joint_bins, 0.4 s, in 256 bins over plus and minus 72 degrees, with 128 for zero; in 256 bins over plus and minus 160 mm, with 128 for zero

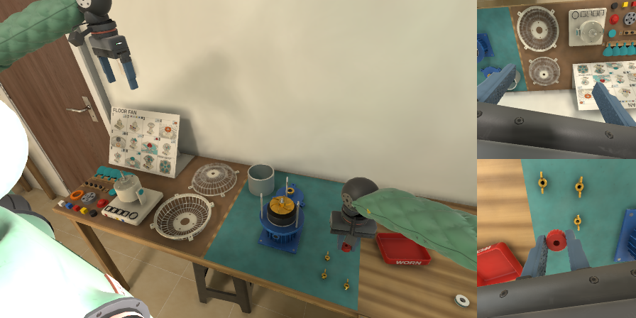R joints 105 60 -122 120 -93 70 -143, 643 -317 884, 0 0 -100, -37 93 0, 27. L joints 138 69 -102 124 123 -107 54, 516 349 1334, 0 0 -100, 8 100 0, 110. Torso joints 664. Base. Camera 108 -363 1571, 64 49 -59, 56 -82 -8

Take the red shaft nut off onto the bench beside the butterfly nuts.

118 129 125 123 119 120 141 37 128 128 128 128 128 128 128 255 131 128 128 128
